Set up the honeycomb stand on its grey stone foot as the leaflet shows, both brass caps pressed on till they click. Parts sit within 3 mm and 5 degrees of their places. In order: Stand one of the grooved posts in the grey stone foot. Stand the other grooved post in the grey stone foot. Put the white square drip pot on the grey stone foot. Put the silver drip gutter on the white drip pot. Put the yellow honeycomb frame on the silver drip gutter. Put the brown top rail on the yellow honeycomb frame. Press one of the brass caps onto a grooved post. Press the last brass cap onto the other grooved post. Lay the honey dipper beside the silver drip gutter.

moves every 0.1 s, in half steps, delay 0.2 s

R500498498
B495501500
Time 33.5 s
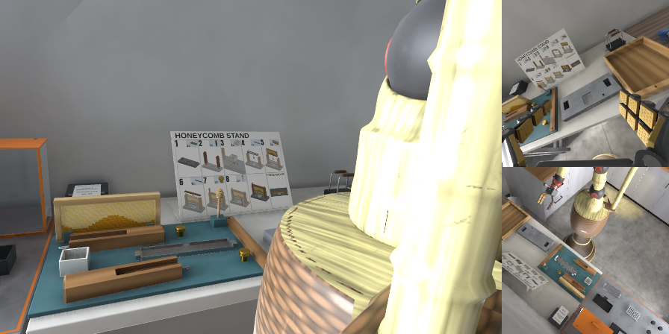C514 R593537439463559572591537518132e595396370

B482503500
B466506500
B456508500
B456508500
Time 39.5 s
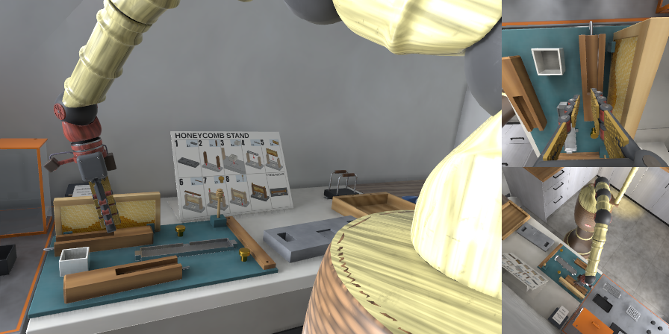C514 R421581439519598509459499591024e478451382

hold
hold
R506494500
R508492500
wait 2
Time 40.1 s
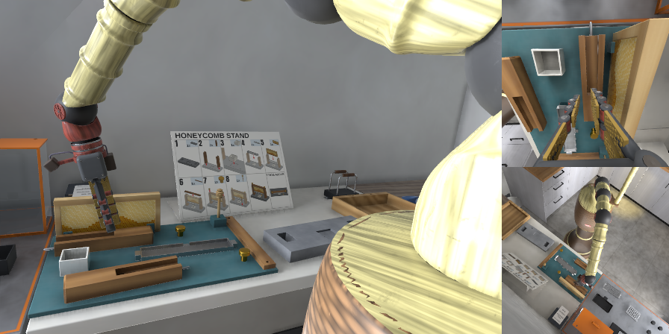C514 R421581439518598509459499591024e478450382

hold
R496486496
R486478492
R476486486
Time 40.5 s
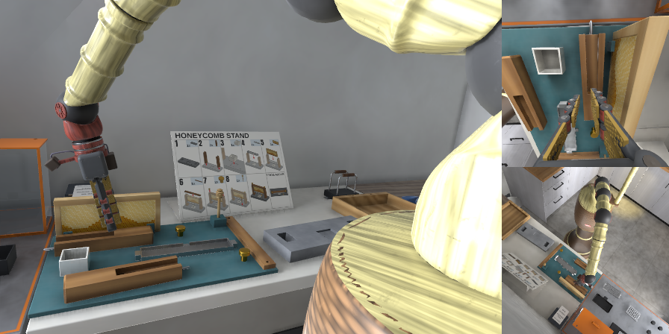C514 R422581439518598509459499591024e479450382

R472510482
R480524488
R490524496498500502500
R498514498
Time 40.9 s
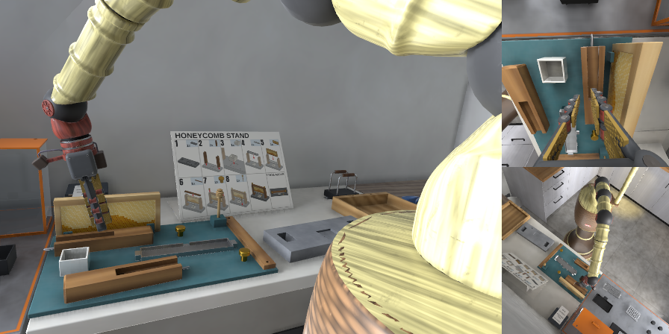C514 R416581436518598509459499591024e476452380

R504504500
R506506500
R506514500
R506520500
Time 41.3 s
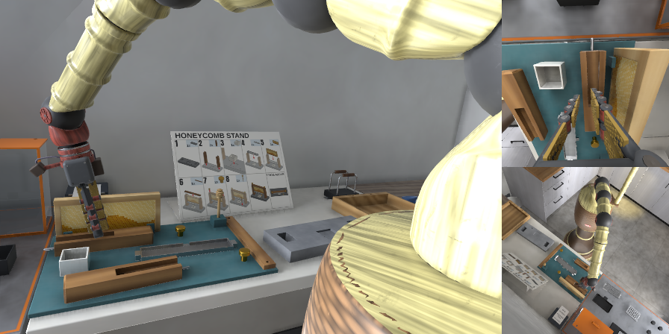C514 R415584436518598508459500591024e475455381

R504518500
R504508500
hold
hold
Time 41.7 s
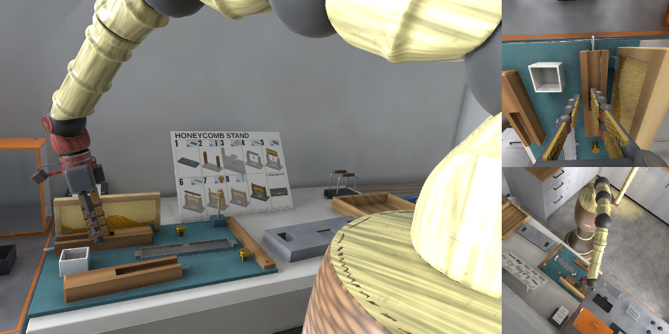C514 R415589436518598508459500591024e475458381

R504496500500500500476
hold
hold
hold
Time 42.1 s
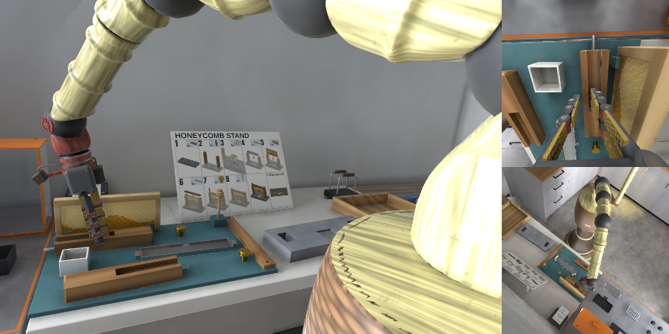C514 R416589436518598508459500591024e475458381

hold
hold
hold
hold
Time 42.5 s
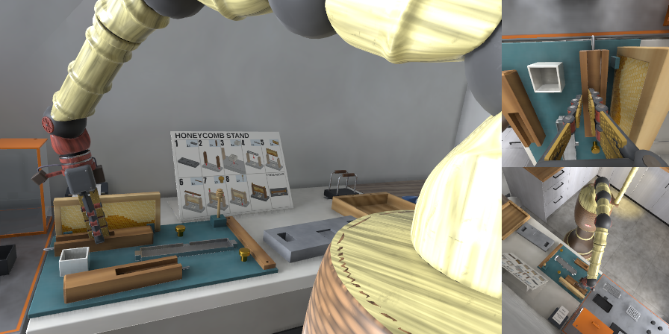C514 R416589436518598508459500591012e475459381

hold
hold
R504478498
R504458498
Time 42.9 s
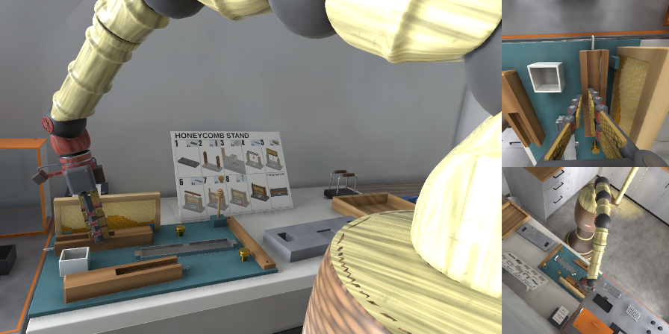C514 R416589436518598508459500591012e475459381

R506430500500500502500
R514414498498500506500
R526402498494500514500
R542398496490500522500
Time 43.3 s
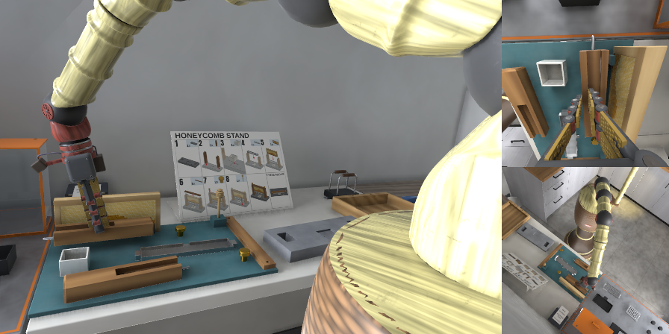C514 R416580436517598508459500591012e476453381

R562406497486498528500
R576418499484498530500
R588432503484500532500
R594442505484500532500
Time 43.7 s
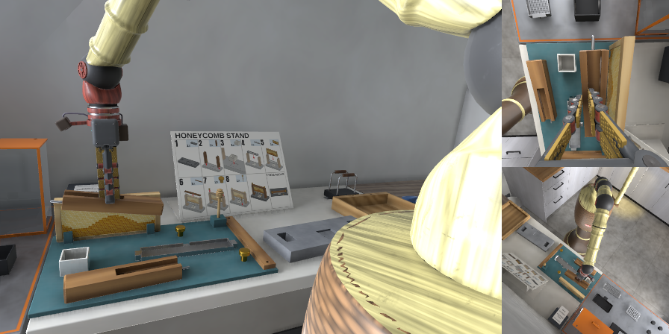C514 R426561435499600501457499590012e489429380

R600454507484498532500
R602462511484498532500
R604468515484498532500
R606474517484498532500
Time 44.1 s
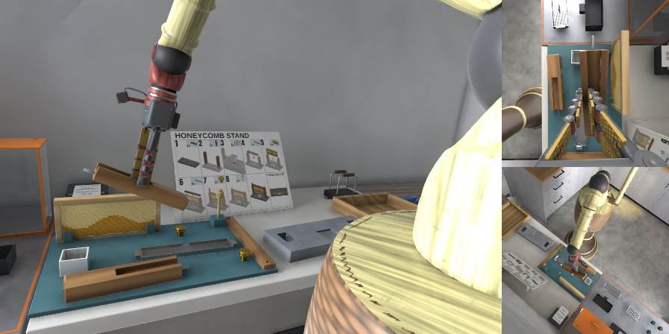C514 R445550436476596490457499590012e510412383

R608480519482498532500
R608482521482498532500
R606486523484500530500
R604490523484500530500
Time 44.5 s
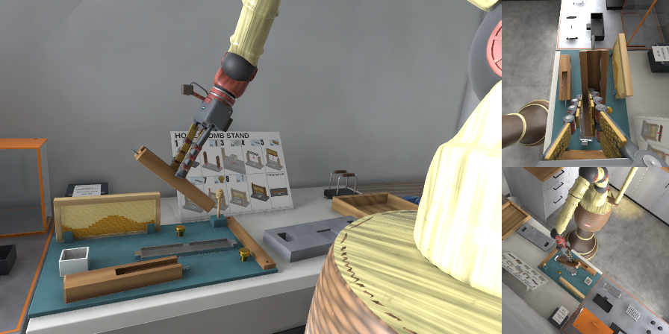C514 R467545440454586478456500590012e528408390

R602494521484498532500
R602494525484498532500
R604498525484498532500
R602502525484498532500
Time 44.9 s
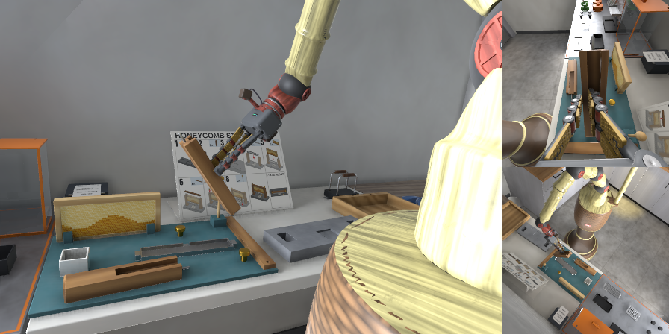C514 R490544446436570468455500589012e546413400

R602506525484498532500
R600508525484498532500
R600512525484498532500
R598516525484500530500
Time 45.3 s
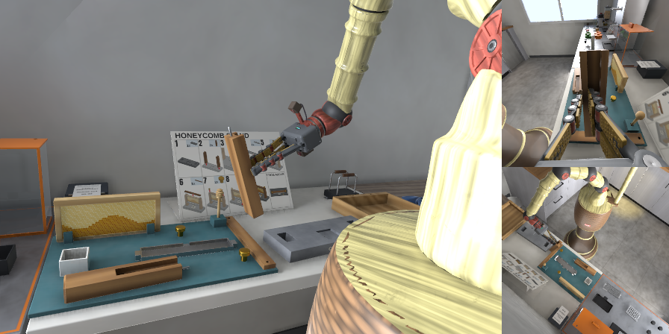C514 R512545452422548459454500589012e563426413

R596522525486500528500
R592528521488498524500
R576534515492498516500
R554536511496500508500
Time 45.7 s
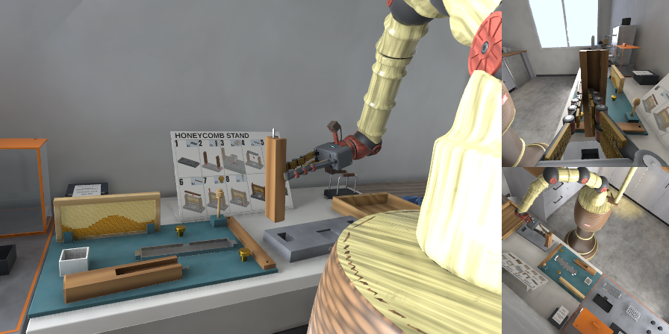C514 R533549458415526454453500588012e580447422

R526534504
R506530498
R496516496
R498504496
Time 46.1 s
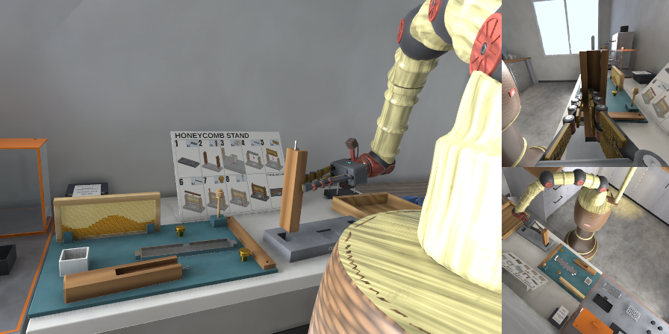C514 R543557460414519453453500588012e588462425

R500496498
hold
hold
hold
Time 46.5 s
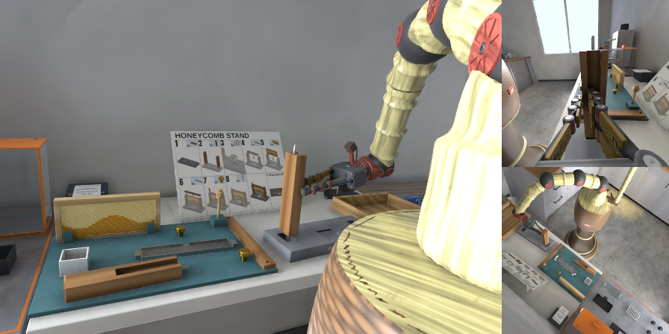C514 R543559460414520453453500588012e588464426

R498496496
R494496494
hold
hold
hold
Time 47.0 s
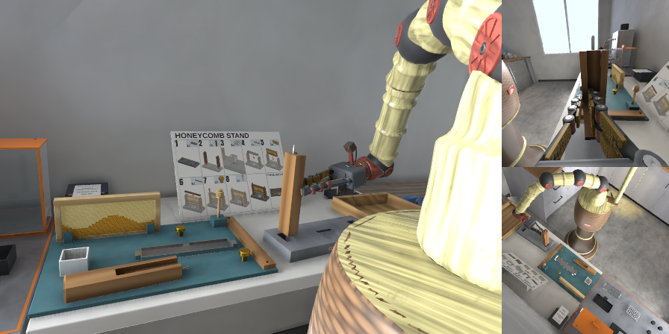C514 R542559460414520453453500588012e588464426

R500500496
R500504494
R500508494500502502500
R500508496
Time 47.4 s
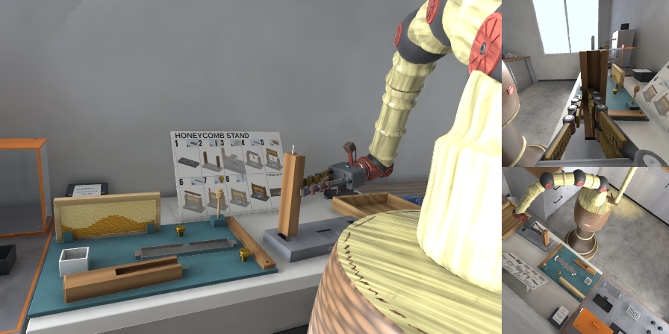C514 R542560460414520453453500588012e588464426

R500508498
R500508498
R500510496
R500512496
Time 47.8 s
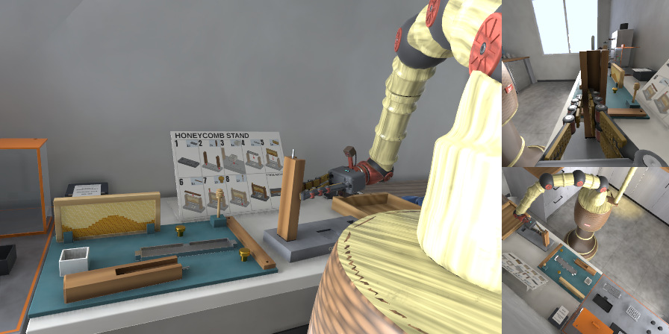C514 R542563460413519454453500588012e588466426

R500516496
R500518496
R500516496
R500510498
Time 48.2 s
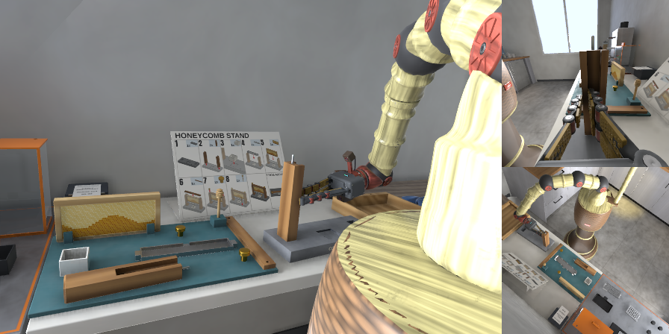C514 R542566459413519454453500588012e588470427

R500504498
R500502496
R500500496
hold
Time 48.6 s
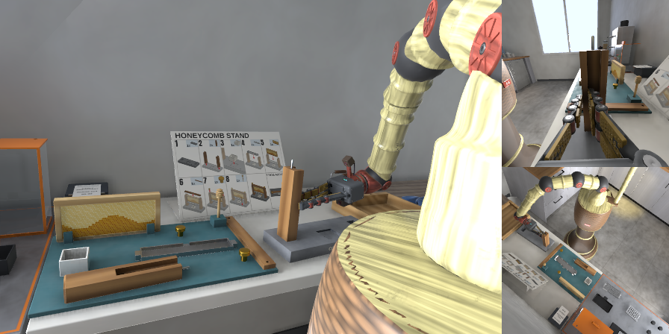C514 R542569460413519454453500588012e588473427

Re500504508
hold
hold
hold
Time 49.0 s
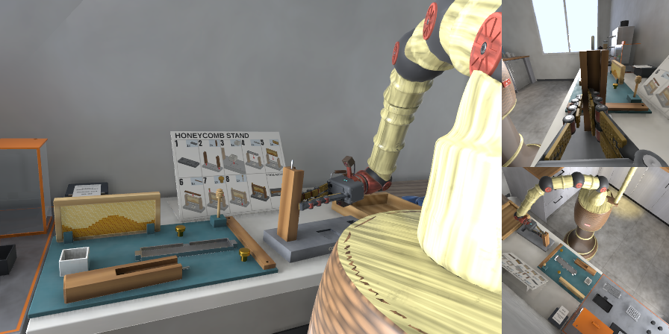C514 R542569460413519454453500588012e588473427

R500498496500500498512
hold
hold
R500498496500500500500
hold
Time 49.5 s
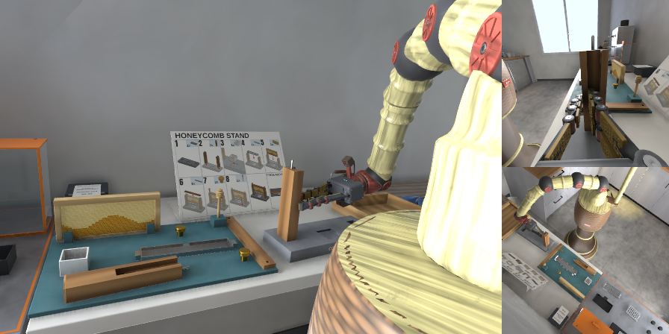C514 R542570459413520454453500588014e588473428

hold
R502494498
R512486504
R526476512
R542464518
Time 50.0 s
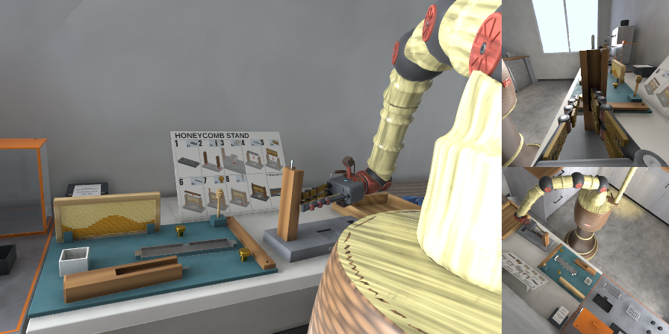C514 R542570459413520454453500588024e589473428

R554456521
R558452505
R554452477500500500540
R543452440500500500540
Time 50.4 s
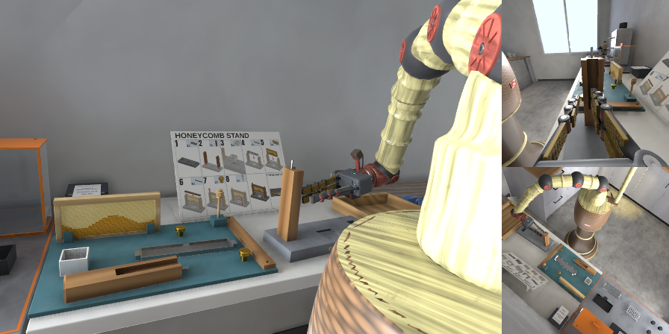C514 R550563464413520454453500588024e593471427

R527456412502500498540
R505462396504498494540
R483466394506498490540
R461476400506498486540
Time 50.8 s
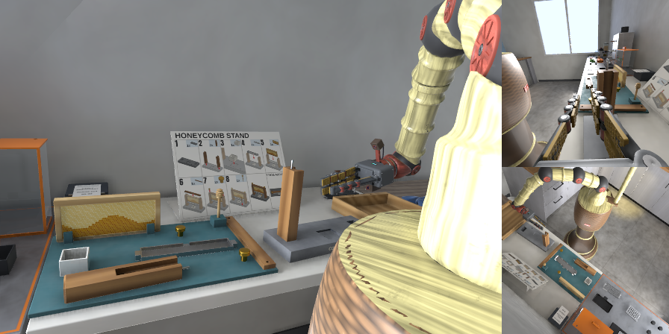C514 R560555454413520455454500589024e599458422

R443482407508498482540
R429490417508498482534
R419496425510498482500
R411502435508498482500
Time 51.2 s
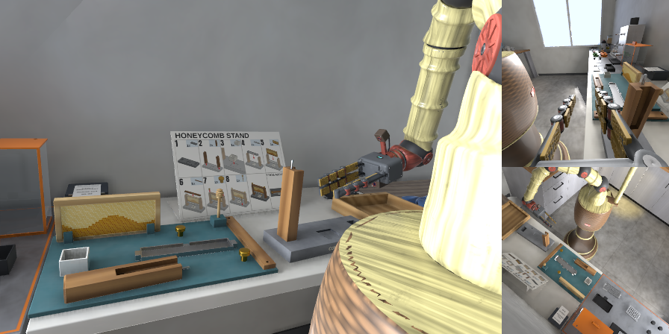C514 R553550433415531456454500589047e595437413

R405506445508498482500
R400512453508498484500
R398516461510500484500
R396520469510500484500
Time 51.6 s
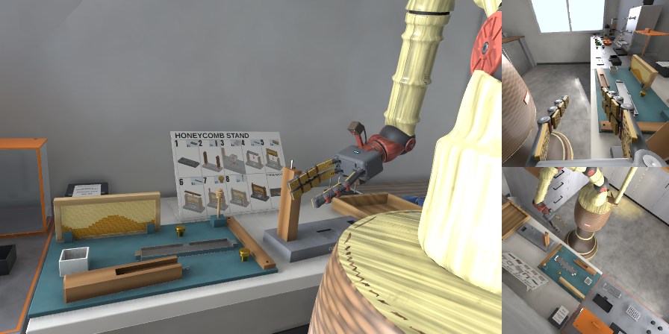C514 R534550420420544458454500589072e582423407

R396524473508500484500
R396528479508500486500
R396530485508502486500
R396532489508502486500
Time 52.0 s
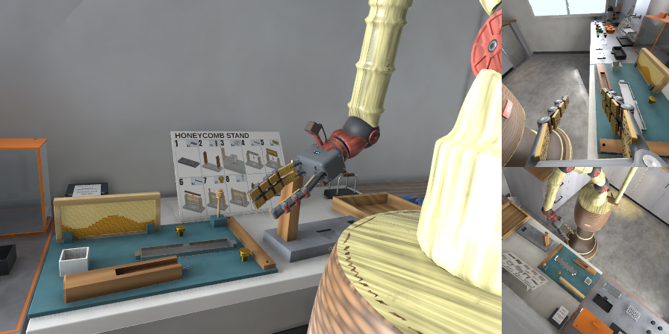C514 R513555413426555461453500588072e564418404

R396536491508500488500
R396540495508500488500
R398544499508502488500
R400546501508502488500
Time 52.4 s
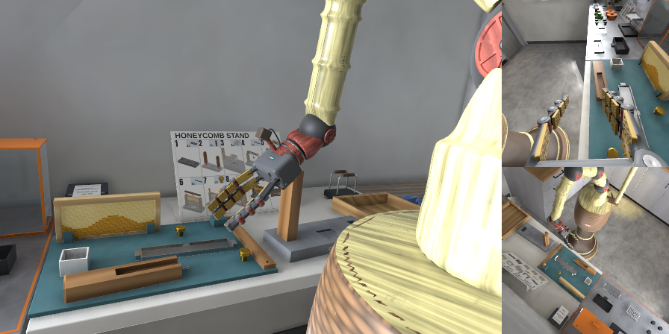C514 R491562411432564464453500588072e546419402

R406548501506502490500
R420546503506502494500
R436544501
R458538498
